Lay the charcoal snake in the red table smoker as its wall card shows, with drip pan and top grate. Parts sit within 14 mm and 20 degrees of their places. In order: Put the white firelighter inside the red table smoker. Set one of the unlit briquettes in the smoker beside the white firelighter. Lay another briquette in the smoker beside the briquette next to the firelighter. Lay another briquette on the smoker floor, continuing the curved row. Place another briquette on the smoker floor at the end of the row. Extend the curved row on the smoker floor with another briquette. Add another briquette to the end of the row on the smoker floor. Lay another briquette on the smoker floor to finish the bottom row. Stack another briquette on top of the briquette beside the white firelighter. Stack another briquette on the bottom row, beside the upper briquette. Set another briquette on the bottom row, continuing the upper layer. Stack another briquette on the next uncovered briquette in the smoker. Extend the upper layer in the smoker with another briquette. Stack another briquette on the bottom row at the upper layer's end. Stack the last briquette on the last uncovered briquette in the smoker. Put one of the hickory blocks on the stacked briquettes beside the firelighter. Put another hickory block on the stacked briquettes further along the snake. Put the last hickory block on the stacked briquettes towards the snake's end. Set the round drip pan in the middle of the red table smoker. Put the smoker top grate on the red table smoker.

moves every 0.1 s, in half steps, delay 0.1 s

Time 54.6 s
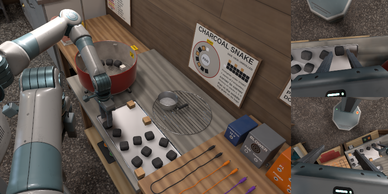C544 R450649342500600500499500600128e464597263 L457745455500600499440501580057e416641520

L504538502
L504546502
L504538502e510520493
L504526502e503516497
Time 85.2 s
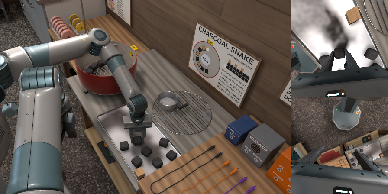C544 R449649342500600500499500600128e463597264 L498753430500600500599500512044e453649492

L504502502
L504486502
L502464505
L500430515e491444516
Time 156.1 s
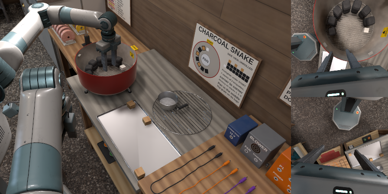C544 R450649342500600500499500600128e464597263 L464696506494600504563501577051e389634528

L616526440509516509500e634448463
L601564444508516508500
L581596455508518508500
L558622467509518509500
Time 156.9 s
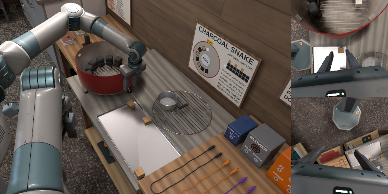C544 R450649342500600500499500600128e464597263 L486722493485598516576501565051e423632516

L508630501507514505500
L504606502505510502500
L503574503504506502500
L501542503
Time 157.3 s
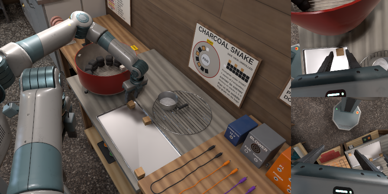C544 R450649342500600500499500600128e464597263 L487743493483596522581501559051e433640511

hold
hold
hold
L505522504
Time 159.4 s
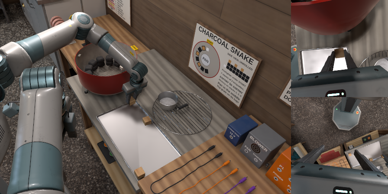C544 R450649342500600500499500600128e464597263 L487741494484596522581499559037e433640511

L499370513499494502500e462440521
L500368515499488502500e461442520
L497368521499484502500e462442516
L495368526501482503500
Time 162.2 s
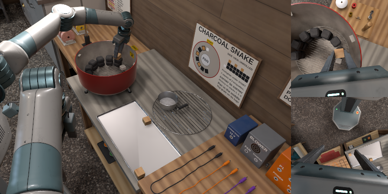C544 R450649342500600500499500600128e464597263 L463718567476596513547500588037e409636523

hold
hold
L505506504500500500511
hold
hold
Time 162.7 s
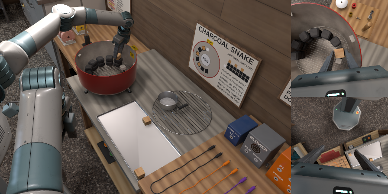C544 R450649342500600500499500600128e464597263 L463718567476596513547500588048e409636523

hold
L505496504
L504478502
L508450492
L514420478
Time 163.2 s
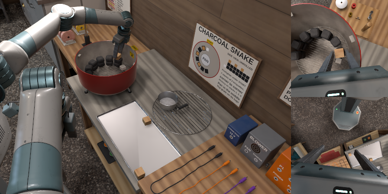C544 R450649342500600500499500600128e464597263 L463716567476596513547500588048e408635523

L527406455e461462509
L538408429498496499500e475460507
L548424407498492499500
L555444391496484498500
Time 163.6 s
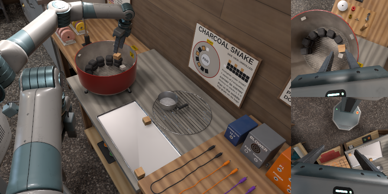C544 R450649342500600500499500600128e464597263 L466703561477596513547499588048e406631524

L560466380495478496500
L562484374494472493500
L562502370494470493500
L562514370495468491500e517484492
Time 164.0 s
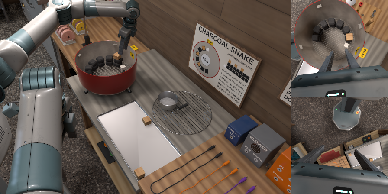C544 R450649342500600500499500600128e464597263 L475694541478597510537499593048e409628522

L563524368495468491503
L562530370495466491500
L562538370495466491500
L560544374495466491500
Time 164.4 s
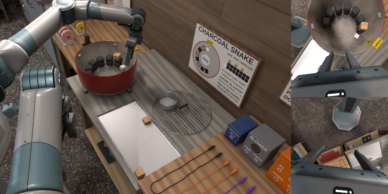C544 R450649342500600500499500600128e464597263 L486697517482598504517499598051e417626519

L560550375496468489500e536498483
L560554375496468489500e538494479
L558560379499468488500
L557568381498466490500
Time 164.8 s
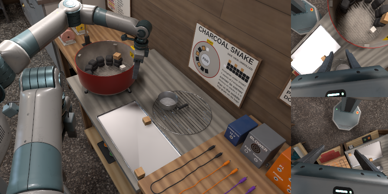C544 R450649342500600500499500600128e464597263 L494703498487599501501499600051e423627516

L555576386499466488500
L552584392499468488500
L547596403500468489500e550518467
L544608415500468489500e550524465
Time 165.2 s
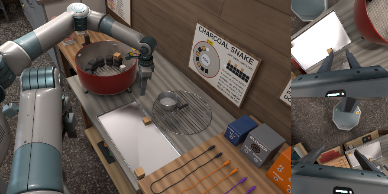C544 R450649342500600500499500600128e464597263 L503715479492600499482499598051e433629510

L537620431501468492500e546530466
L530628448501472492500e537538471
L519620467501478492500e530538476
L512600483501486494500
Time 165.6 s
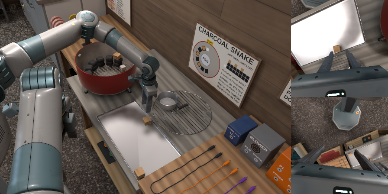C544 R450649342500600500499500600128e464597263 L509735465498600500463499593051e444638502

L508568492500492496500
L504538500
L504518502
hold
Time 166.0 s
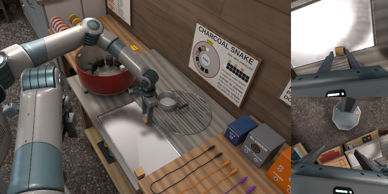C544 R450649342500600500499500600128e464597264 L510745463500600500458500591051e445642501

hold
hold
L505522502
L505538502
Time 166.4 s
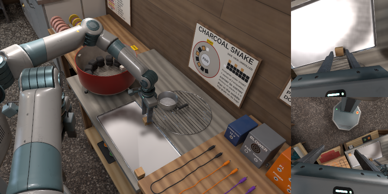C544 R450649342500600500499500600128e464597264 L510746463500600500458500591051e445642501

L504544502
L504536502
L504524502
hold
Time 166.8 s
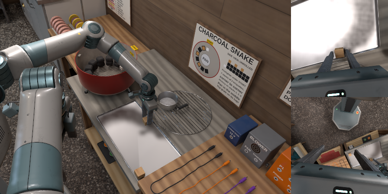C544 R450649342500600500499500600128e464597264 L510751463500600500458500591051e446645499

hold
hold
L504504502499500502477
hold
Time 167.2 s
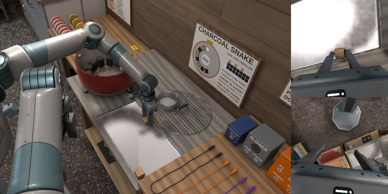C544 R450649342500600500499500600128e464597264 L510752463500600500458500591051e446646499

hold
hold
L503494503
L501476503
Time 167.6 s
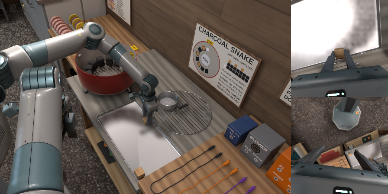C544 R450649342500600500499500600128e464597264 L510752463500600500458500591037e446646499

L500446504
Re487496475 L499416508e477440523
L493392516e467428529
L487378525e459426534
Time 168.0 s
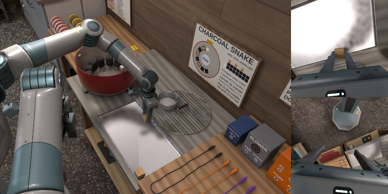C544 R450649342500600500499500600128e463597264 L510742464500600500458500591037e443639502

L477376536e447432540
L473378547499498502500e437438544
L462386560e430442545
L454394569499496502500
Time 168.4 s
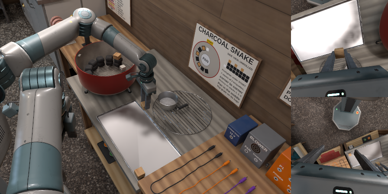C544 R450649342500600500499500600128e463597264 L507723469500600500458500591037e437632508

L446406581
L441418590
L435432598501498503500
L430444604501496503500
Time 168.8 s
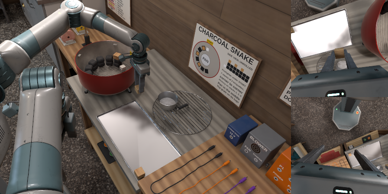C544 R450649342500600500499500600128e463597263 L496705483500600499456501590037e419626518

L427456610
L424466613
L423476615500498500500
L423482615500496500500
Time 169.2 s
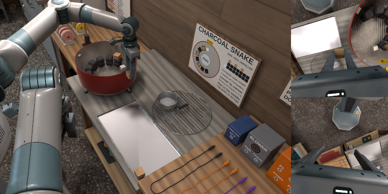C544 R450649342500600500499500600128e463597263 L484697501500600500455500589037e402629525

L423486615
L420488616501496503500
L422490616
L421492618
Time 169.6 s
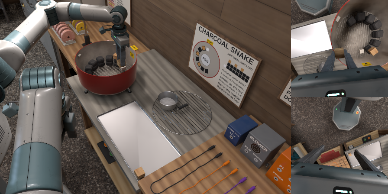C544 R450649342500600500499500600128e463597263 L471693520501600499453501588037e387635528

L421498618502498501500
L419502617502496501500
L420510616e421540500
L421518614e428542499
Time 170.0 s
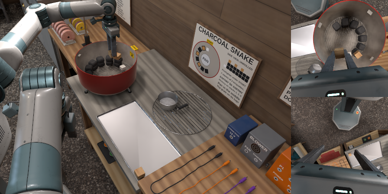C544 R450649342500600500499500600128e463597263 L457692539501600500452500588037e375640529

L422532612499498502500e431542498
L427552605e436540496
L434572595e439536495
L446590581e446536494
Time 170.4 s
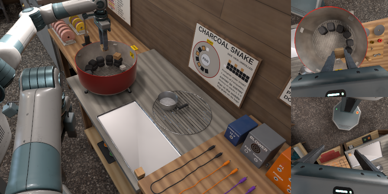C544 R450649342500600500499500600128e463597263 L445696555500600499451501587037e369644529

L459600563
L475598541
L487586525
L496568514
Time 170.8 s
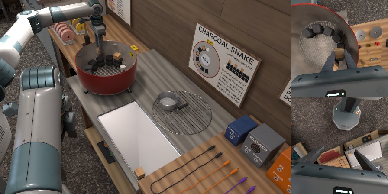C544 R450649342500600500499500600128e463597263 L437710566500600499451500587037e366647529

L501548507
L503530503
L504516502500500500500
hold
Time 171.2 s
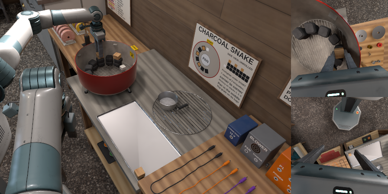C544 R450649342500600500499500600128e463597263 L436719567500600500451500587037e365647529

hold
hold
L504506502500500500511
hold
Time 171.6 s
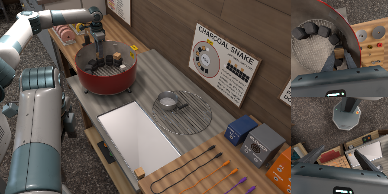C544 R450649342500600500499500600128e463597263 L436719567500600500451500587038e365647529

hold
hold
L505496502
L506476501
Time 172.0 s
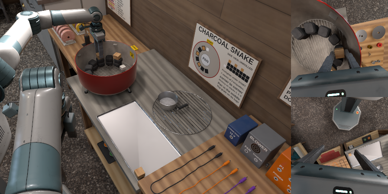C544 R450649342500600500499500600128e463597263 L436719567500600501451499587048e365647529

L510448487
L516422468
L526410442e479512497
L537414416499504502500
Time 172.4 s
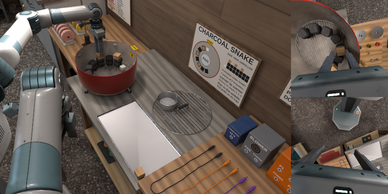C544 R450649342500600500499500600128e463597263 L437711565500600500451500587048e364647529

L545430393497508501500
L551450380497514501500
L553466370497520501500
L555480367497528501500
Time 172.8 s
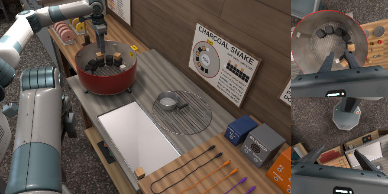C544 R450649342500600500499500600128e463597263 L443698549500600501454499589048e365646529

L554490364497532501500
L555498362497536501500
L555504362497538501503
L557508361497540501500
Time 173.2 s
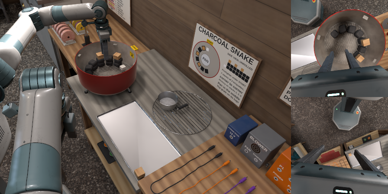C544 R450649342500600500499500600128e463597263 L453694524500600501471499596048e373641529

L555512360497540501500
L555516360497540501500
Re488496477 L555520362496540500500e577460490
L555524362496540500500
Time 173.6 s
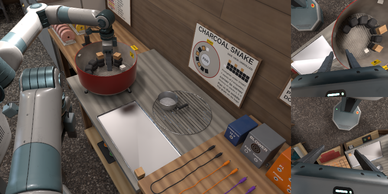C544 R450649342500600500499500600128e463597263 L462695501500600502494498600051e386635528

L554526364496540500500
L552530363497540501500
L552534363497538501500
L551538365498538499500e615460457
